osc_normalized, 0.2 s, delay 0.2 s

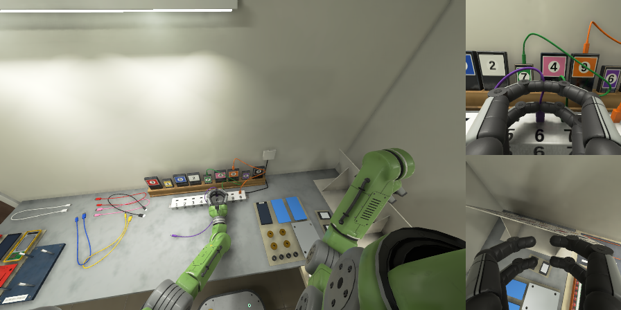R 360 -591 325, 17 -62 -77, -96 -29 2, 19, tips 18 -18 130, 18 17 130, -18 17 131, -18 -17 130. L 598 -1 81, 100 -3 8, -3 -100 0, 0, tips 19 5 130, 18 -5 131, -18 -12 130, -18 3 131. Base. Camera 117 -15 808, 71 -11 -70, -15 -99 0

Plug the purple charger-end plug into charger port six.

[0.074, 0.131, -0.065, -0.022, 0.155, 0.295, 0.90, 0.000, 0.000, 0.000, 0.000, 0.001, 0.006, 0.000, 0.006, 0.006, 0.000, 0.000, 0.000, -0.090, 0.011, 0.015, 0.001, 0.003, 0.013, 0.86, 0.000, 0.140, 0.067, 0.000, -0.185, 0.098, 0.000, -0.157, 0.089, 0.000, 0.186, 0.098, 0.000, 0.000, 0.000]
